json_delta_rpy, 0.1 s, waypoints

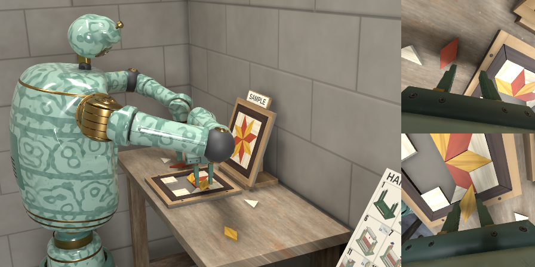R 429 -92 856, 0 0 -100, 98 -19 0, 34. L 453 156 849, 1 -1 -100, 19 -98 1, 48. Base. Camera -174 -1552 1512, 36 88 -30, 92 -39 -3

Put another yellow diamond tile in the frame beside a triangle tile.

{"right": {"position": {"x": -25.4, "y": 44.7, "z": -11.7}, "rotation": {"roll": 0.2, "pitch": 0.4, "yaw": 10.1}, "grip": 0.22}, "left": {"position": {"x": 5.8, "y": 46.0, "z": -9.6}, "rotation": {"roll": 0.6, "pitch": 0.0, "yaw": 2.1}}, "base": {"forward": 0.0, "left": -0.1, "turn_left": 0.0}}
